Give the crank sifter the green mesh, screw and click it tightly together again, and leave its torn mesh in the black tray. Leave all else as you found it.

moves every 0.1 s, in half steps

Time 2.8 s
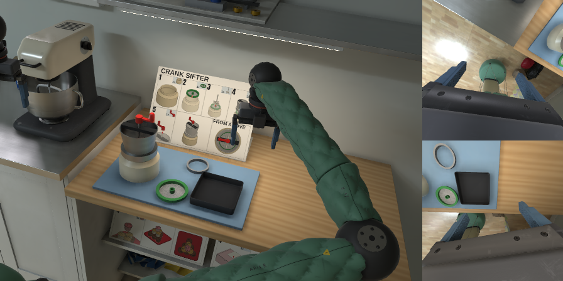C533 R545657482500600500600500496110e584635367 L365640486500600500600500496110e252605431

R498496498500500500460 L498498498500500500460
R494500502500516500460e497502518 L506498500500496500460
R488504507500542500460 L518498503500492500460
R485510515500570500460 L536498510500486500460
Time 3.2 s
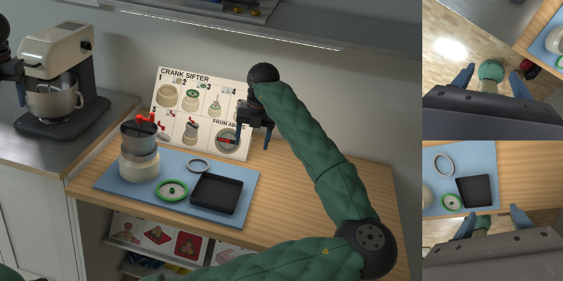C533 R543658484500600500597500475063e584636368 L368640487500600500600500500065e254604433

R479512519500592500460 L551498516500478500474
R475516521500604500475 L561500517500474500500e562476533
R475514523502606500500 L565500517502474498500e565474531
R475514521502606500500 L565498517502472498500e568476533
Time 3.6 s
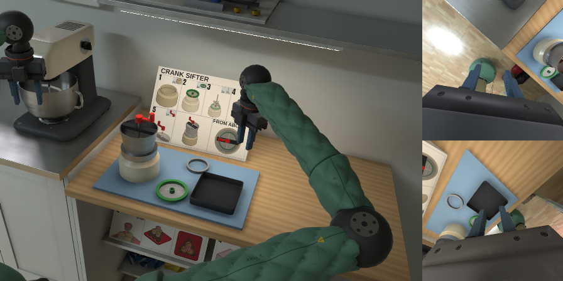C533 R539662489500600500551500414030e582632372 L382640491500600500598500520050e265599438

R473512521500608500500 L567498519502472500500e572478535
R473514523500606500500 L565500519500474500500e572480535
R475516523500608500500 L567502521500472498500e574484533
R475516523502608500500 L567500521502472498500e573486531
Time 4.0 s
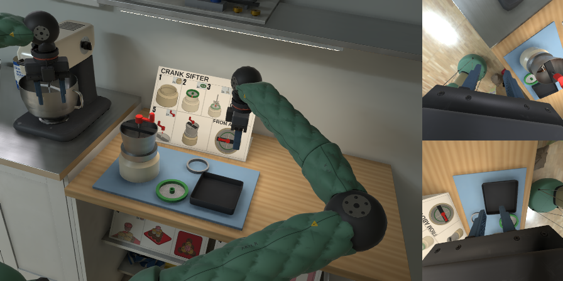C533 R534666495500600499474499404030e579626377 L397641496500600499592500540050e279594443

R475514523502610500500 L567498519502472500500e577486529
R473512521502608500500 L567498517500472500500e579486529
R475514521500606500500 L567500519500472500500e577490527
R475514521500606500500 L565500519502472498500e579492527
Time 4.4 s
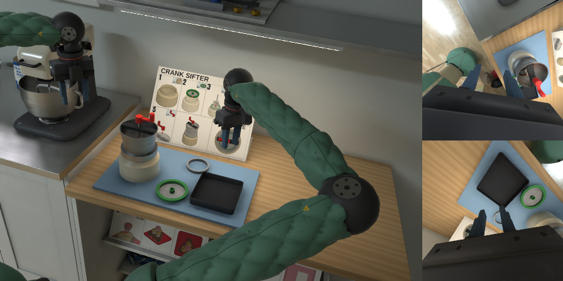C533 R529670500500600499412500453030e575620381 L412641500500600500581501559050e295589447

R475516521500608500500 L567500519502472498500e579494525
R473514513494606500500e482494543 L565498519502474500500e581496522
R468512499484602501500e494534554 L565498519500474500500e583498522
R457510484468594507500e497544558 L565500519500474498500e581502520
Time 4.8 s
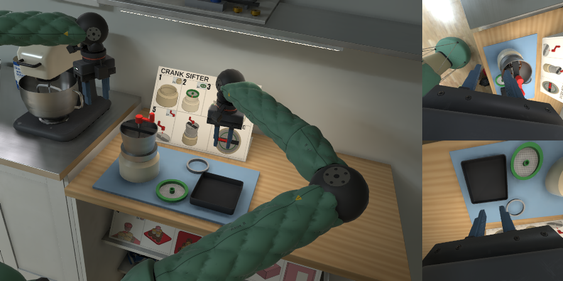C533 R523674502497600491404500529030e573620388 L427641505500600499567501574050e310587450

R439502471455590520500 L567502519502474500500e583504520
R415486468445582534500 L565500519502472500500e585504518
R395470475444576549500 L563496517502472498500e585506516
R388456495449572558500 L563496517502472498500e587512516
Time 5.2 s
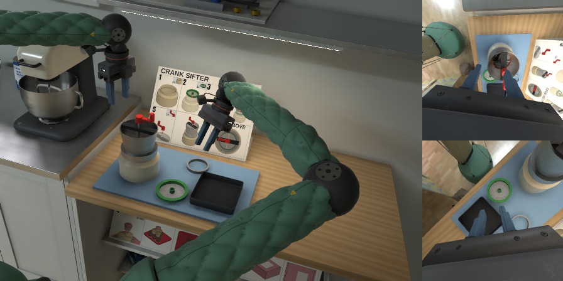C533 R504671498457584467438499579030e571623395 L442642509500600500551500586050e326585451

R387442519455572568500 L565500519500474500500e591516516
R396432543465570574500 L561500517500476500500e587516514
R411426564475568575500 L553498514502478500500e575516513
R435432565485558565500 L536498510502484498500e559518511
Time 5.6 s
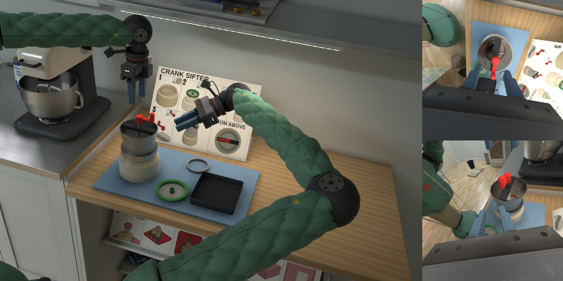C533 R484658509410542486484500599030e574631396 L455642513499600500535500594050e341586452

R460450548494540544500e516556505 L520498505500490498500
R479468529499524526500e512550507 L508496502
R492484510501512512500
hold
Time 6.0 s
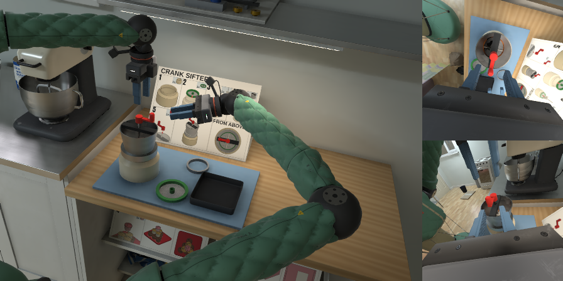C533 R480653514403526500500501600030e577639395 L457642514500600500532500595050e345586452

R498496498
hold
hold
R496496498
R494494496 L496496496
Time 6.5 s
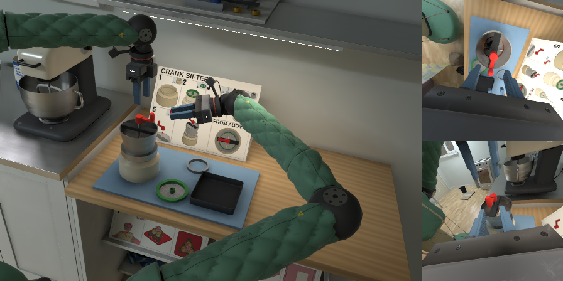C533 R480653514403526500500500600030e577639395 L457642514500600500532500595050e345586452

L494494496
R496494496
hold
hold
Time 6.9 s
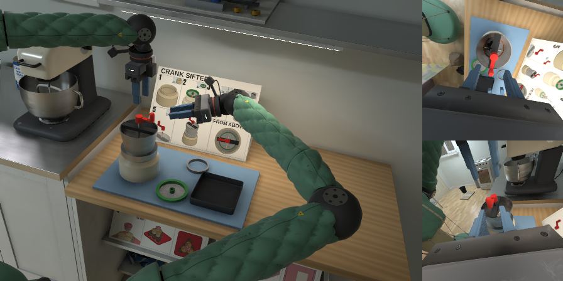C533 R480653514403526500500500600030e577639395 L457642514500600500532500595050e345586452

R490502498 L490510500500496500500
R478510499 L480526505502494500500
R468518499 L482548505
R462522500 L492566500500498500500
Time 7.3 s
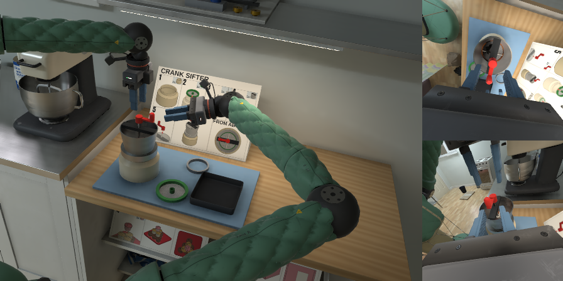C533 R475656514403526500500500600030e576639396 L454650515500600500529500596050e342588454

R464520500 L500570498
R470518499 L500562498e515532523
R480510499 L498540496e515522515
R484504497 L498524494
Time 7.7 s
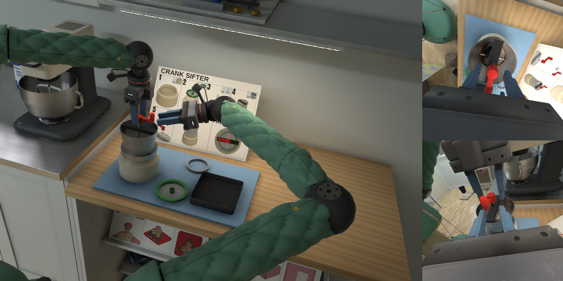C533 R470660515403526500500500600030e575640399 L455662515500600500529500596050e342591456

L496508496
hold
hold
hold
hold
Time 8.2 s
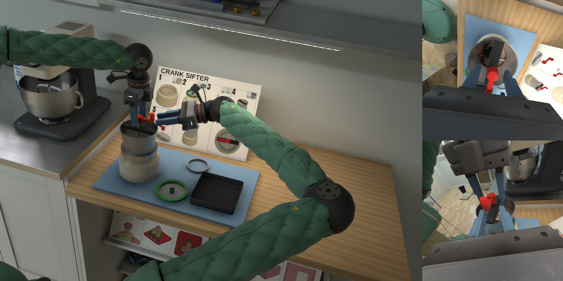C533 R469660515403526500500500600030e575640399 L455663515500600500529500596050e342592457

hold
hold
R498496496
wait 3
L498498498500500500460
L498498498500500500460
L498496498500500500460
L498496498500500500460
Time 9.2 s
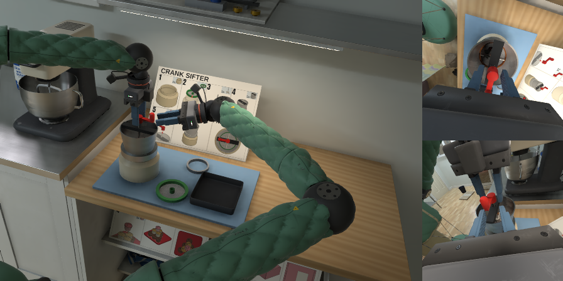C533 R469660515403526500500500600030e575640399 L455663515500600500529500596027e342592457

L498496496500500500473
hold
L498492498
L498482498
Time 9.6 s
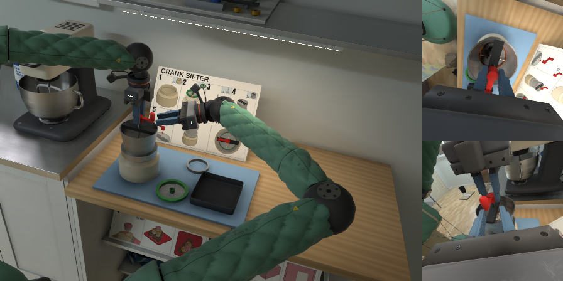C533 R469660515403526500500500600030e575640399 L455662515500600500529500596023e342592457

L498476498
L496476496
R486500499 L496482496
R464506498
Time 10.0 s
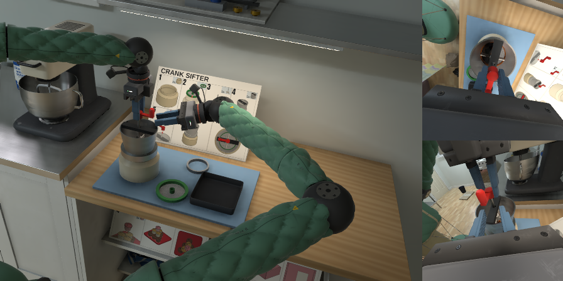C533 R467661515403526500500500600030e575640400 L455659515500600500529500596023e342591456

R444512496 L498494498
R430514497e476494541
R434514497e476494541
R450510496e481498533
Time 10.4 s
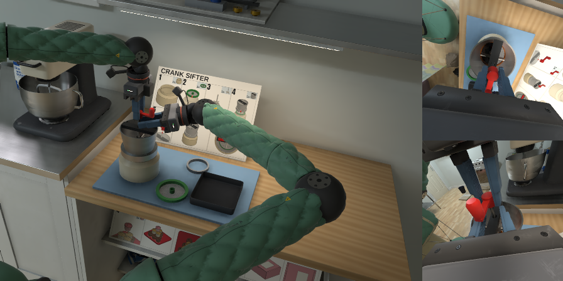C533 R454664515403526500500500600030e572638405 L454659515500600500529500596023e342591456

R474502497
R490498496
hold
hold
hold
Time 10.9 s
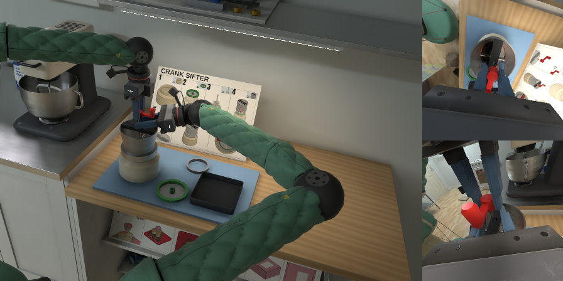C533 R452665515403526500500500600030e571638407 L455659515500600500529500596023e342591456

R496498498500500500470
hold
hold
hold
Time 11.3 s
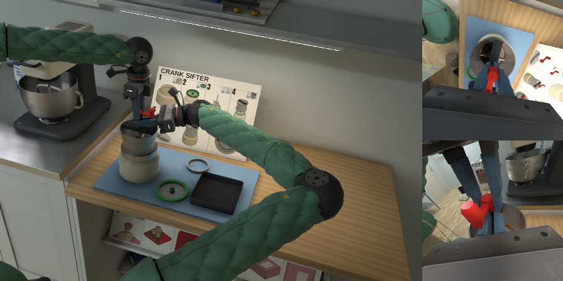C533 R452665515403526500500500600007e571638407 L455659515500600500529500596023e342591456

hold
hold
L498492498
L498484498
L498476498
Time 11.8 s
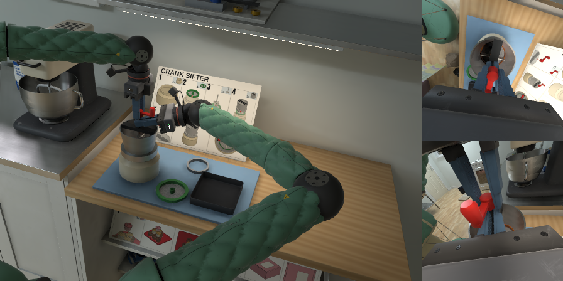C533 R452665515403526500500500600007e571638407 L455657515500600500529500596023e342591456

R498498496 L498474496
L496484496
L496492498
hold
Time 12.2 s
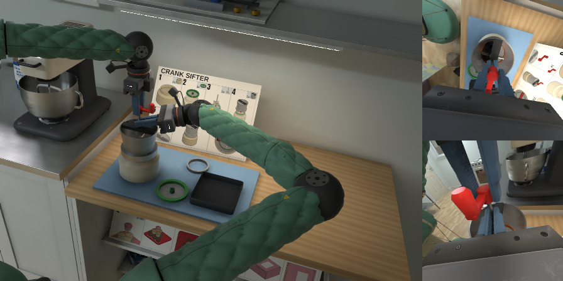C533 R452665515403526500500500600007e571638407 L455655515500600500529500596023e342590455

hold
hold
R498496498500500500539 L486486497
L472478495
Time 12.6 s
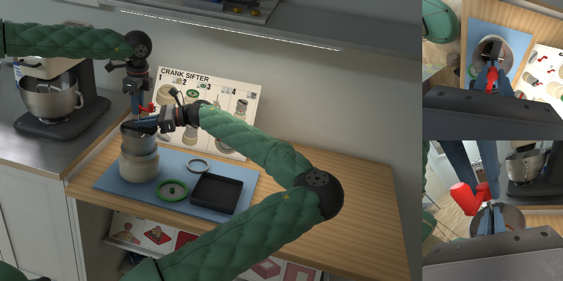C533 R452665515403526500500500600019e571638407 L453653515500600500529500596023e341589455

L444484494e466498499
L420498494e446500498
L406504494e432506501
R498498498500500496500 L402504494e426508499
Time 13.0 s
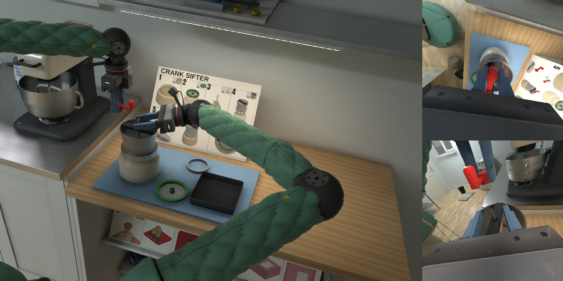C533 R452665515403526500500500600046e571638407 L436653514500600500529500596023e327587453

R500498498501504478500 L400504494e424508497
R500498498500508458500 L402506492e426512495
R498496496500512444500e468424503 L399504490500500500500e428514493
R498496496497514436500e462432512 L398504493e427514489
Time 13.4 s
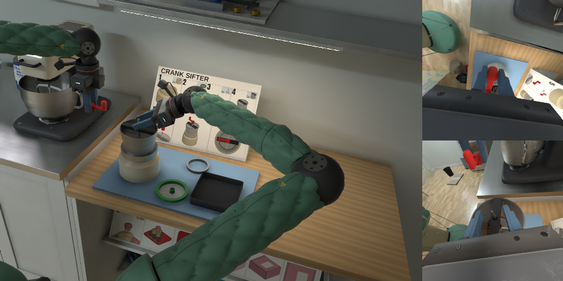C533 R452665515417555506507500600046e567625405 L414655513500600500529499596023e307587449

R502498500495516432500e455436522 L400504492e429516489
R504498502493516432500e445436532 L404506494e431518489
R504498500491514432500e430422539 L408506496e437518489
R504498498489514430500e418420546 L416504496e443518488
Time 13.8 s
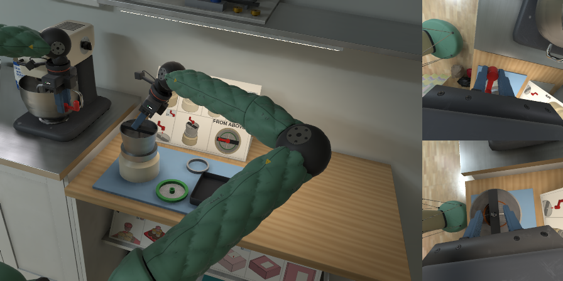C533 R453665515454589508518500598046e557610409 L394657513500600500529500596023e289589444

R504496498487516433500 L440502493e464514494
R504494498485516435500 L462500494
R502494496488512448500 L482498497
R502496496493506468500 L494496498
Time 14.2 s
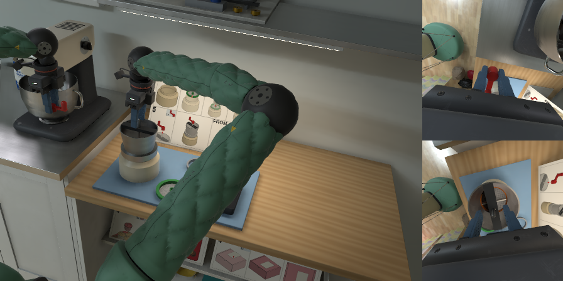C533 R454665515494600502528500596046e538591415 L387657513500600500529500596023e282590441

R502498496495502484500
R502498496498502492500
hold
R498498498498500498500
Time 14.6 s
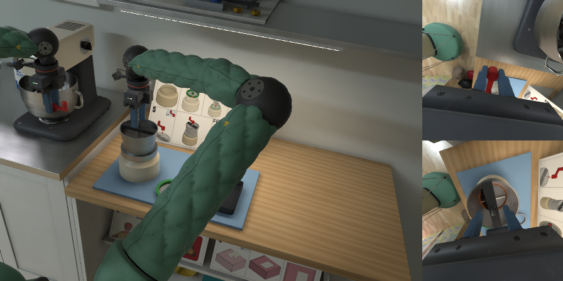C533 R454665515500600500529500596046e533588416 L387657512500600500529500596023e282590441

hold
hold
hold
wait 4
L500496498
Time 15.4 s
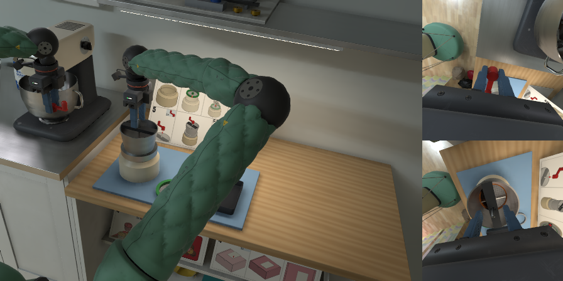C533 R454665515500600500529500596046e533588417 L387657512500600500529500596023e282590441

hold
hold
hold
R500510496502498500500e501518520
R500524496e511536528
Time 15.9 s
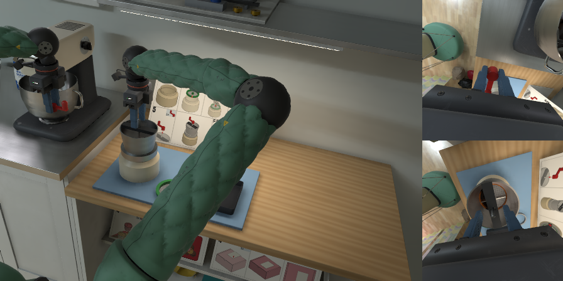C533 R454666515500600500529500596046e534589417 L387657512500600500529500596023e282589441

R500532498e515548533
R500530498e509540530
R500524498
R498512498
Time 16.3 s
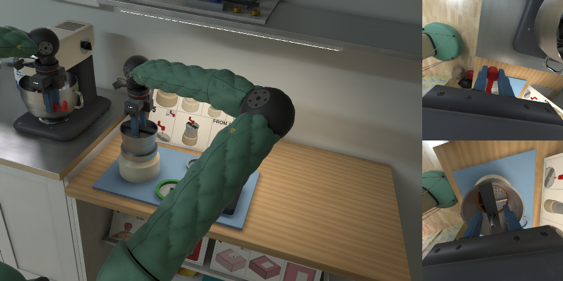C533 R455673515500600500528500596046e537596420 L387657513500600500529500596023e282590441

R498504496
hold
hold
hold
R498496498500500500460
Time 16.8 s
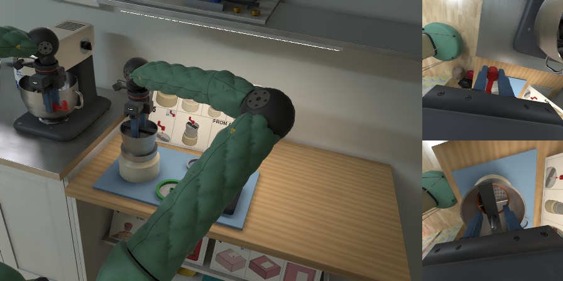C533 R455674515500600500528500596046e537596420 L387657512500600500529500596023e282590441

R498496498500500500460
R498496498500500500462
hold
hold
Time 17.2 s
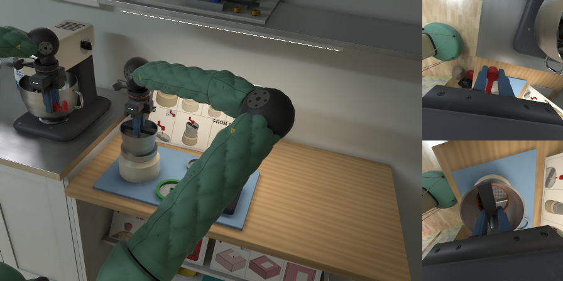C533 R455674515500600500528500596022e537596420 L387657513500600500529500596023e282590441

hold
R498498496500492500500
R498504496500480500500
R498506496500466500500
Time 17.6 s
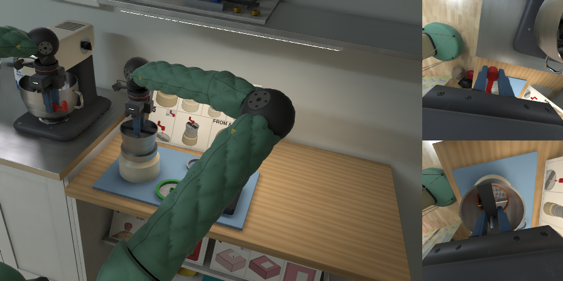C533 R455674515500600500522500598022e538597421 L387657512500600500529500596023e282590441

R498506496500458500500
R498506496500442500500
R498504496500420500500e507534524
R498502496500404500500
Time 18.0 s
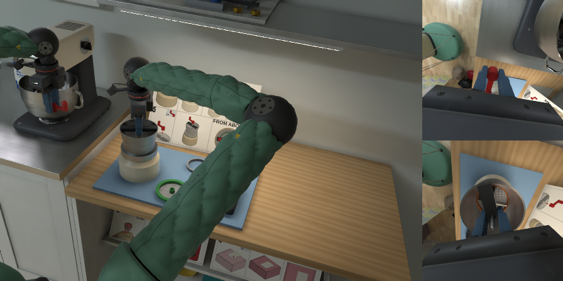C533 R455674515500600500477500597022e540602422 L387657512500600500529500596023e282590441

R498500496500400500500
R498498496500398500500e509538522
R498496496500400500500
R498496496500398500500
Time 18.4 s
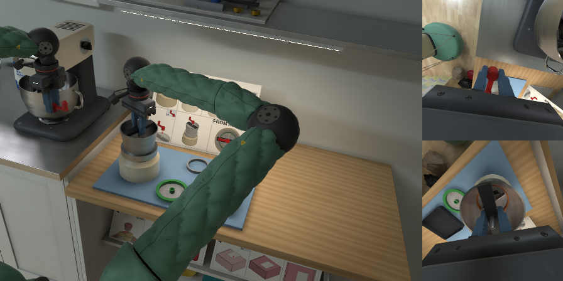C533 R455674515500600500417500556022e544609425 L387657513500600500529500596023e282590441

R498496496500398500500e505536522
R498496496500398500500
R498496496500400500500e503532520
R498496496500398500500
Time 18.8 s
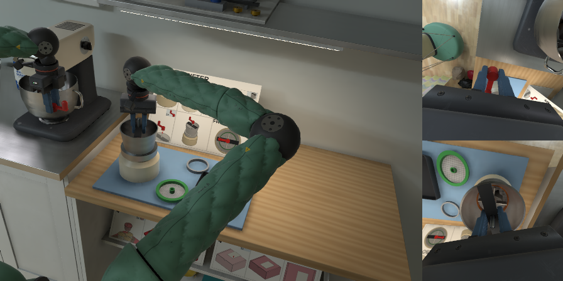C533 R455674515501600500401501484022e546615427 L387657512500600500529500596023e282589441

R498496496500400500500
R498496496500400500500e501530518
R498496496500400500500
R498496496500402500500
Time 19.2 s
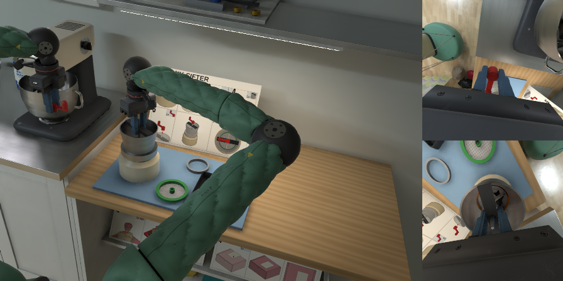C533 R455673515501600500439501421022e548620429 L387657512500600500529500596023e282589441

R500496496500400500500e499530518
R498496496500404500500
R498496496500408500500e497524516
R498496496500426500500
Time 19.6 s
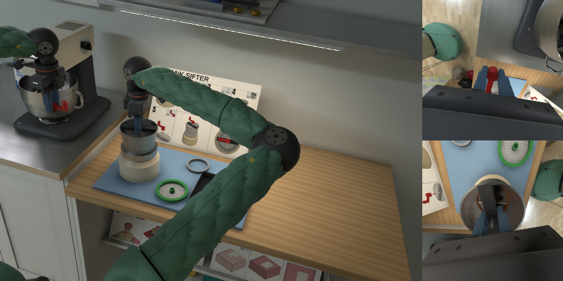C533 R455673515500600500506500400022e549625430 L387657512500600500529500596023e282589441

R498496496500448500500
R498496496500472500500
R498496496500488500500
hold
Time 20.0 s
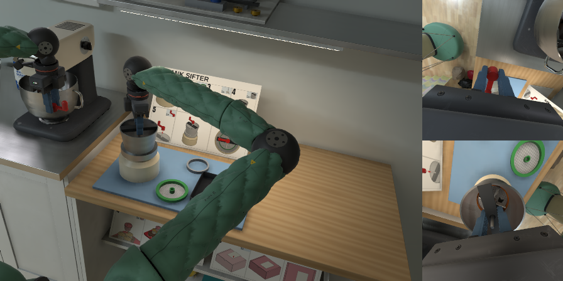C533 R455673515500600500532500405022e549627431 L387657512500600500529500596023e282589441

hold
R498496496500500500532
hold
hold
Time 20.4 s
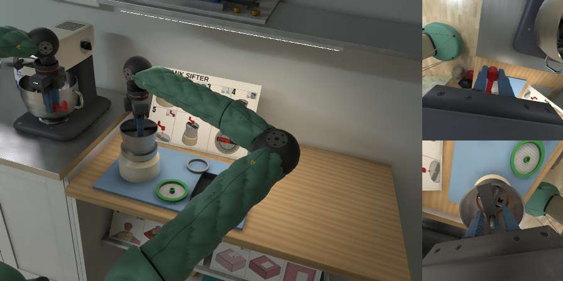C533 R455673515500600500532500405051e549627431 L387657512500600500529500596023e282589441

hold
R498494498500504500500
R498476500500522500500
R496456498500544500500e484478505
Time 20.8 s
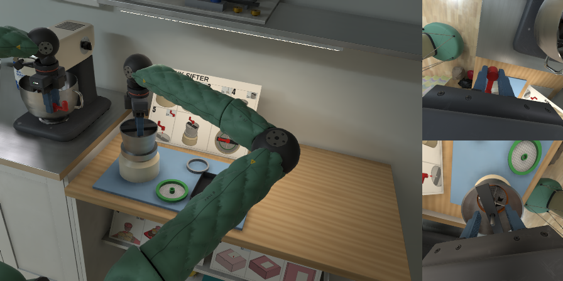C533 R455670515500600500522500402054e549626431 L387657513500600500529500596023e282590441

R496456498500558500500e482470503
R496468498500568500500e484476503
R498486498500582500500e486482503
R500494498500596500500e488482501
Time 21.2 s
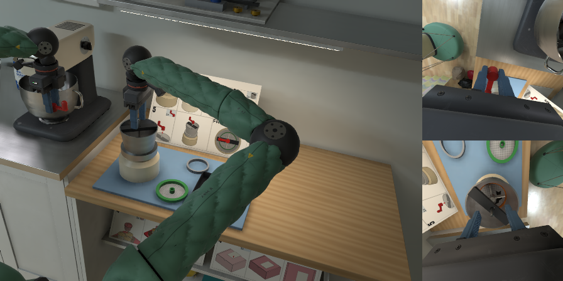C533 R454665515500600500466500406054e547620429 L387657512500600500529500596023e282590441

R500496498500604500500
R498496498500604500500e486478501
R498496498500602500500
R496496496500606500500e484476501
